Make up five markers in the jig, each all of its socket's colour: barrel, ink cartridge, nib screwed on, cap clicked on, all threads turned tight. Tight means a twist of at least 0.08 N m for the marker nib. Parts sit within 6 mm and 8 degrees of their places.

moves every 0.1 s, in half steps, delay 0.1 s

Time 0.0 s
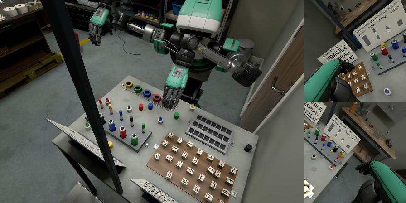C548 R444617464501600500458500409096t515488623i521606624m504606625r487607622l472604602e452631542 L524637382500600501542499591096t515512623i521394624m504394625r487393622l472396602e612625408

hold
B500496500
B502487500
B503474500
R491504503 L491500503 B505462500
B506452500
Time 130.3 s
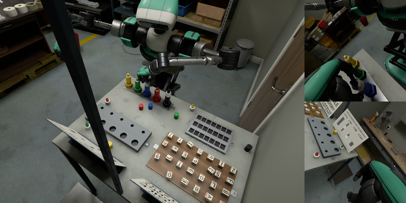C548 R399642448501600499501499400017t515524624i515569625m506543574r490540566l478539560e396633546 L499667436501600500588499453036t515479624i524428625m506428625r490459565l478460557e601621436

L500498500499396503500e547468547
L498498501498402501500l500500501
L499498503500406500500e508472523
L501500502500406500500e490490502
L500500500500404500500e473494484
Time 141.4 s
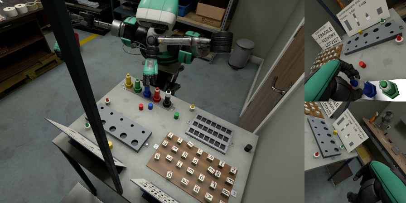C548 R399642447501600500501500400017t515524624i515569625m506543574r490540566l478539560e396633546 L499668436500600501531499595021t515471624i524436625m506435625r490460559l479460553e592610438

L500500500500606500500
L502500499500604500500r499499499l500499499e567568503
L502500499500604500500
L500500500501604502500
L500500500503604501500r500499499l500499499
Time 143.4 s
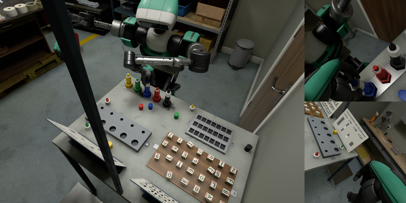C548 R399642448501600499501499400017t515524624i515569625m506543574r490540566l478539560e396633546 L499668436500600501431501428021t515471624i525436625m506435625r490458556l478458551e560622427

hold
hold
hold
Lt501491498i499505499m500505499
L500498500500496500500t501500500i499500500m500501500
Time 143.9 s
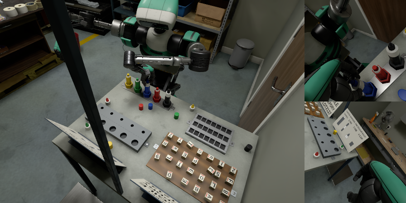C548 R399643448501600500501500400017t515524624i515569625m506543574r490540566l478539560e396633546 L499668436500600500431500428021t515471624i525436625m506435625r490458556l478458551e560622427

L500500500500492500500t500501500i500499500m500499500
L500500500500486500500t500501500i500498500m500498500
L501500502500462500500t500501500i500498500m500498500
L501500502500434500500t500502500i500497500m500497500e540494500
L502500499500412500500t500505500i500495500m500495500r500500503l500502503
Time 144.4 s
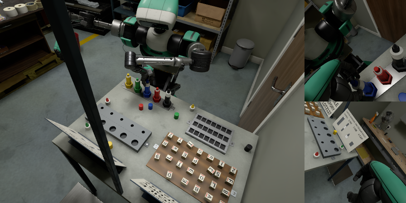C548 R399643448501600500501500400017t515524624i515569625m506543574r490540566l478539560e396633546 L499668436500600500447500415026t515474624i524433625m506432626r490458556l478458551e565622427

L502498499500398500500r500501504l500501503e580496505
L502496499501392502500r500502507l501502505
L501496502501390502500i499499500l501500503e598514512
L501498502501390502500r500501504l500500503
L500498500501392502500r500500502l500500502e596502531
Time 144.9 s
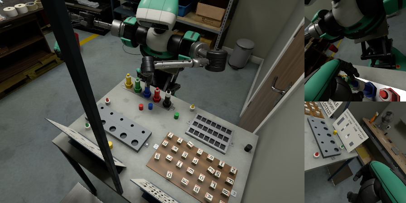C548 R399643448501600500501500400017t515524624i515569625m506543574r490540566l478539560e395633546 L499668436501600501538500407035t515478624i524428625m506428626r490460563l478460556e588623429

L500498500498392501500r500500502
L501498502498392501500r500500502l500500501e580484546
L501498502499394503500l500500501
L501498502499396503500e547468547
L501500502501400502500
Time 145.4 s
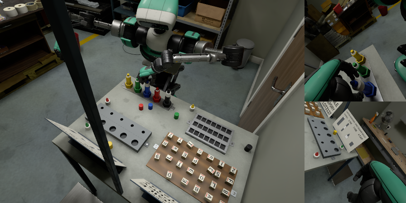C548 R399642448501600499501499400017t515524624i515569625m506543574r490540566l478539560e396633546 L499668436501600501598499480035t515478624i523428625m506428626r490460566l478460558e606618441

L499498503500406500500e511472524
L499498503500408500500l501501501e492490501
L500500500498404501500e471494485
L499500498498400501500e449490471
L499498498500394500500e423474470
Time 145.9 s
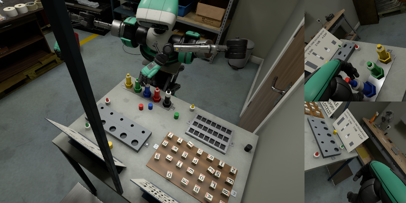C548 R399642448501600500501500400017t515524624i515569625m506543574r490540566l478539560e396633546 L499668436500600501578499562035t515478624i523428625m506428626r490460566l479461559e602614441

L498498501500392500500e401464474
L498500501499390498500
L498500501499390498500
L500498500499390498500e390452512
L501500502501390497500e398454524
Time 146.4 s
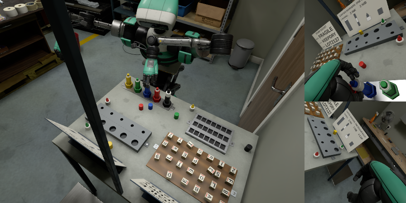C548 R399643447501600500501500400017t515524624i515569625m506543574r490540566l478539560e395633546 L499668436499600500492500600035t515478624i523428625m506428626r490460566l479461559e576603438

L501500502501390497500
L501498502501396497500e423484515
L501500502502406499500e438482522
L502500499500426500500e456478526
L500498500500462500500
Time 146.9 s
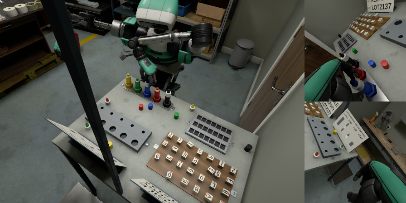C548 R399642447501600500501500400017t515524624i515569625m506543574r490540566l478539560e396633546 L499668436500600501415499553035t515478624i523428625m506428626r490460566l479461559e557597444

L501498502500488500500
hold
hold
L500500500500504500500t500496500i500504500m500505500
L502500499500506500500t500495500i500505500m500506500
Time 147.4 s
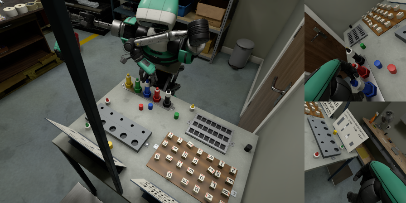C548 R399643447501600500501500400017t515524624i515569625m506543574r490540566l478539560e396633546 L499668436500600500410500544035t515478624i523428625m506428626r490460566l479461559e556596445

L502500499500506500500t500495500i500505500m500506500
L500498500500506500500t500496500i500505500m500506500
L500498500500506500500t500496500i500505500
L500500500500512500500t500496499i500502500m500503499
L500500500500540500500t501485496i499505498m500507497r500499498l500500498
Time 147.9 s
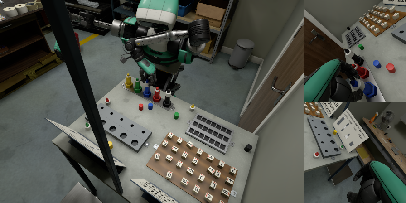C548 R399642448501600500501500400017t515524624i515569625m506543574r490540566l478539560e396633546 L499668436500600500413500549023t515474625i524435626m506436626r490460566l479461559e557596444

L501500502500570500500t502475491i498510496m499511494r500500497
L503500501500592500500t503473490i498513496m499513494r500500497l501500497e562502495
L502500499500604500500t502473490i498514496m499514494r500500497
L500500500500610500500r500500497l501499498e594538471
L500500500500612500500r500500497l500500498
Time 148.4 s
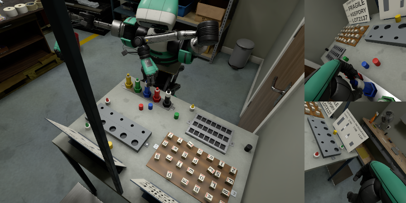C548 R399643448501600500501499400017t515524624i515569625m506543574r490540566l478539560e396633546 L499668436500600501469499595019t516471624i523436625m506437625r490460562l479461556e575600441

L503500501500612500500r500500497l500500498
L501500502500612500500
L501500502500612500500r500499497l500499498e607576497
L500500500501612502500
L500500500501608502500
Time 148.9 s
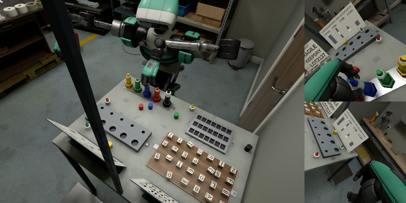C548 R399643447501600500501500400017t515524624i515569625m506543574r490540566l478539560e396633546 L499668436501600500565499576019t516471624i523436625m505437625r490460558l479460553e602619438

L502500499500604500500t501474490r500499499l500499499
L500500500502602499500
L500500500502602499500
L500500500502606499500t500474490r499499499l500499499
L500500500502610499500
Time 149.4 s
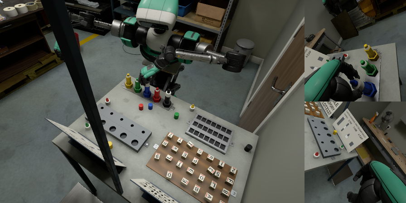C548 R399642448501600500501499400017t515524624i515569625m506543574r490540566l478539560e395633546 L499668436501600500600499491019t516471624i523436625m505437625r490458557l478459552e605631435

L500500500502612499500
L500500500501612502500
L500500500500614500500e411506464
L500500500500614500500
L498500501500612500500e398498477
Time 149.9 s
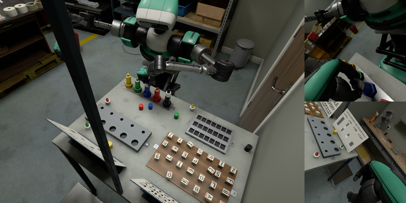C548 R399643447501600500501500400017t515524624i515569625m506543574r490540566l478539560e395633546 L499668436500600501544500410019t515471624i523436625m505437625r490458556l478458551e584635425

L498500501499612498500e400490487
L501500502497602499500
L501500502497584499500e434488500
L503500501497566499500e453480504
L502498499497556499500t496473490i499514495m501511495r500499499e468458512
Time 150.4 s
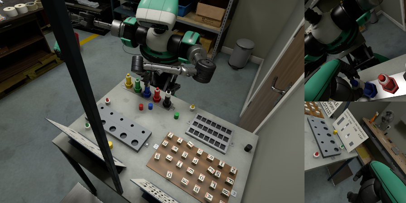C548 R399643447501600500501500400017t515524624i515569625m506543574r490540566l478539560e396633546 L499668436500600501459501409019t519471624i523435625m505438625r490458556l478458551e565633424

L504498499497546499500e476442517
Re501498502 L504498499497540499500t490474490i499516495e481440519
L506498498497528499500t487474490e486458516
Lt485474489i498517494m501508496
Lt491475490m500507497
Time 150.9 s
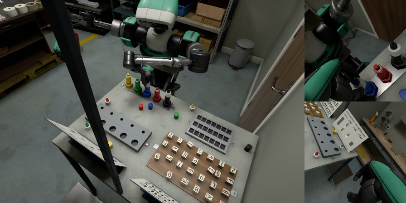C548 R399642448501600499501499400017t515524624i515569625m506543574r490540566l478539560e396632547 L498668437500600501431501428018t519470624i523434626m506440625r490457556l478458551e560622427

Lt491476491i499516495m500506497
Lt504485496i499515496m499506498
Lt511494500i499509498m500504499
Lt510499502i499506499m500503500
Lt509501501i499503499m500499500r500500501l501501501
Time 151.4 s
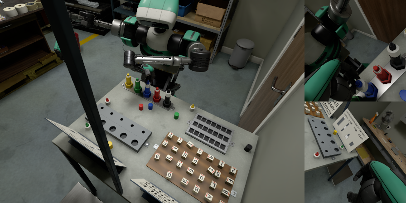C548 R399642448501600499501499400017t515524624i515569625m506543574r490540566l478539560e396633546 L499668437500600501430501428000t507456620i523441625m506445623r490457556l478458551e560622427

L502500493t508512503i500494500m500490501r500501502l500500503
L502498493t508524504i500485500m500481502r500502506l501502507
L502494493t507526505i501484501m500481502r500502509l501502507e504488505
L504482494t508523502e500470513
L501466497t504511500i500495500l500501503e499458520
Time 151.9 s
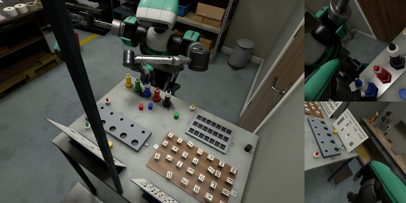C548 R399643447501600500501500400017t515524624i515569625m506543574r490540566l478539560e396633546 L499667436501600501430501428039t514480625i524425626m506425626r490460564l479460558e560619428

L500454500500496500500t501502500e498452524
L498446501500490500500t499498500e501450527
L484450497500470500500e494462524
L462460488500444500500e484480514
L435478479500426500500e472498506
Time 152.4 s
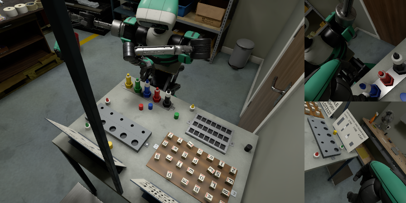C548 R399642448501600499501499400017t515524624i515569625m506543574r490540566l478539560e395633546 L497655436500600501442501418047t515484624i524423625m506423626r490460566l478461560e558609434

L411496472498418501500e459522493
L402516469498418501500e455548480
L399526468500422500500e456560480
L401532468501424502500e462560482
Re500498500 L402540469499426503500e465558485
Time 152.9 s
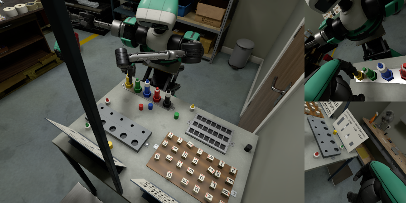C548 R399643448501600500501500400017t515524624i515569625m506543574r490540566l478539560e395633546 L473656428501600501510501401046t515484624i524423625m506423626r490460566l478461560e546620431

L404546471499424503500e472556487
L407552472498422501500e478552491
L414558474498422501500e489538493
L426558478497424503500e504514494
L450558486499434503500
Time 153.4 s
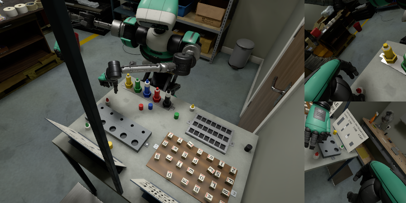C548 R399642447501600499501499400017t515524624i515569625m506543574r490540566l478539560e396633546 L449669420502600501572500431046t515484624i524423625m506423626r490460566l478461560e541630429

L473544491499448503500
L488528496499468503500
hold
L501502502
hold
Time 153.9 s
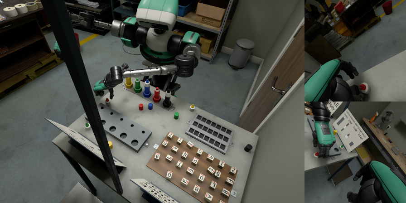C548 R399642448501600500501500400017t515524624i515569625m506543574r490540566l478539560e396633546 L444677419500600501590500457046t515484624i524423625m506423626r490460566l478461560e544631428

Lm500501500
L500510500t500495500i500505500m500505500
L500526500498498501500
L502538499t500495500i500505500m500506500
L502542499t500496500i500505500m500506500e503510497
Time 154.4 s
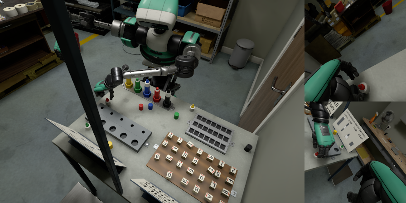C548 R399642448501600500501500400017t515524624i515569625m506543574r490540566l478539560e396633546 L444681419500600500591500458038t515480624i524427625m506427626r490460566l478461560e545633427

L501540502t500496500i500505500m500506500
L501530502t500496500i500505500m500506500
L501518502t500496500i500505500m500506500
L500506500t500496500i500505500m500506500
Lt500498500i500505500m500503500
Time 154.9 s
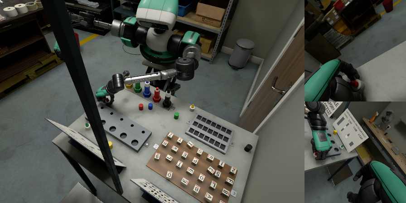C548 R399643447501600500501500400017t515524624i515569625m506543574r490540566l478539560e396633546 L444689419500600500591500458024t515475625i524435625m506436626r490460566l478461560e545635427

Lt500501500i500505500m500500499
L501492502t500497500i500501500m500502499
L500482500500496500500t500491498i500502499m500505498r500500499l501500499
L506464500500474500500t501487497i499503498m500506498r500500497l501500497
L516446503500442500500e545426507
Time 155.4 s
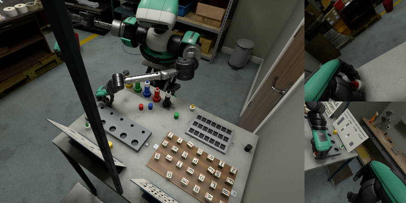C548 R399643447501600500501500400017t515524624i515569625m506543574r490540566l478539560e396633546 L444687419500600501592500461022t515474625i524437626m506438625r490460565l479461559e547632427

L536434504500418500500i499505499m500507498r500500497l501500497e562386524
L552430509500406500500t500489498i499506499r500500497l501500497e565362551
L567434510500400500500t500487497i499507498m500508497e556354580
L578436510502398499500t500486497m500508497r500500497l500500498
L587438511502398499500l500500498e545402588
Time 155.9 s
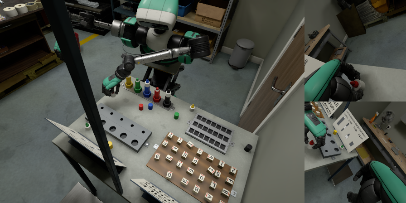C548 R399642448501600500501500400017t515524624i515569625m506543574r490540566l478539560e396633546 L456670420500600500593500537021t516474625i524438625m506438626r490460561l479461555e562598442

L593444511500398500500r500499497l500500498e549448553
L597450510499398498500e547484519
L600454511499398498500l500499499e539504497
L602462512501396497500e527520482
L604466511501394497500r500499499l500499499e516528469
